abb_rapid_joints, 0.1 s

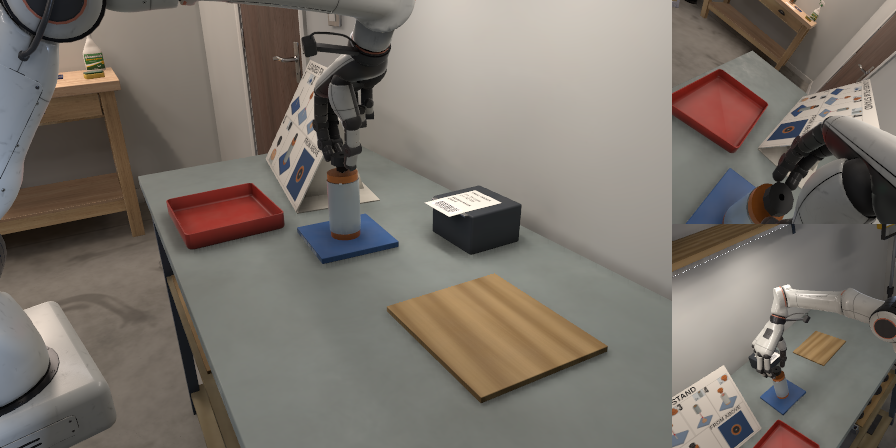R joints 15 27 72 7 99 -128, 662 -28 992, 1 0 -100, 24 97 0, 46, tips 22 33 177, 33 100 178, 9 100 178, -14 57 94, -30 55 84. Torso joints 396. Base. Camera 88 -764 1271, 55 73 -41, 78 -62 -6
MoveAbsJ [15.4,27.1,72.4,7.0,99.2,-127.7], vmax, fine, tool0;
g_MoveTo 45.8;
Set_thumb [21.8,33.0,176.6];
Set_index [33.3,100.0,178.2];
Set_middle [9.1,100.2,178.1];
Set_ring [-13.8,56.9,93.8];
Set_little [-30.5,55.1,84.2];
Set_torso [395.9];
Set_base [0.0,0.0,0.0];

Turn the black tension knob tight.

MoveAbsJ [14.2,36.6,58.1,-5.9,120.8,-149.4], vmax, fine, tool0;
g_MoveTo 40.3;
Set_thumb [21.8,38.0,176.6];
Set_index [33.3,95.0,178.2];
Set_middle [9.1,95.2,178.1];
Set_little [-30.2,55.1,84.3];
Set_base [-0.1,0.0,0.0];
